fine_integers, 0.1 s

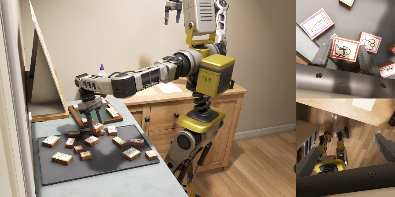R 386 -254 451, 0 0 -100, 0 -100 0, 110. L 257 475 72, -37 -5 -93, -13 99 0, 51. Base. Camera -615 1251 756, 55 -72 -42, -77 -63 7
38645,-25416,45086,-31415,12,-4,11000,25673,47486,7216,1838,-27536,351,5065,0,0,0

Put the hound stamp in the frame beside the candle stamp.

38588,-25453,45080,-31414,14,-4,11000,25675,47354,7323,1794,-27519,298,4177,1,-1,-1064
